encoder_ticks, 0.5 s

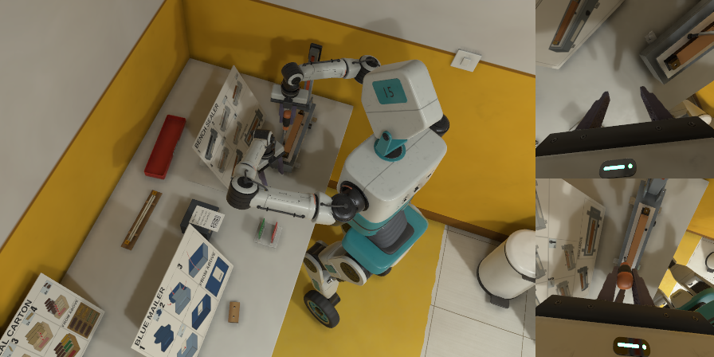R joints 98 1 -79 69 93 -103 -57, 479 40 232, 0 0 -100, -81 -59 0, 29. L joints 108 45 -121 110 -72 68 53, 390 187 77, -15 -11 -98, -5 -99 11, 72. Torso joints 329. Base. Camera -275 925 1788, 34 -36 -87, -68 -73 4
3161,2056,1154,2830,3109,871,1399,29,3280,2559,670,3299,1229,2827,2649,72,329,0,0,2048

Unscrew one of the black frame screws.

3173,2059,1134,2834,3127,886,2097,0,3280,2559,670,3299,1229,2826,2649,72,329,0,0,2048
